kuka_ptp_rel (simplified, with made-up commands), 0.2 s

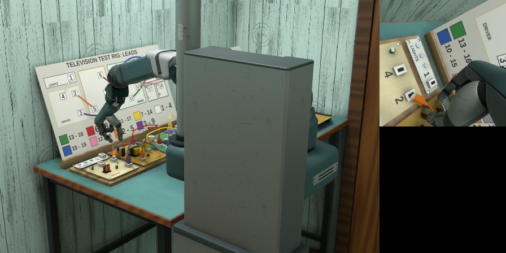R joints -79 83 25 47 -37, 218 737 95, 33 -17 -93, -31 91 -28, 13, tips 15 27 124, 16 66 125, 6 44 74. Torso joints 695. Base. Camera -927 -566 698, 73 61 -31, 65 -76 0

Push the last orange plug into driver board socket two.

PTP_REL {A1 0.02, A2 -0.54, A3 1.12, A4 -0.72, A5 0.24}
GRIP(12.8)
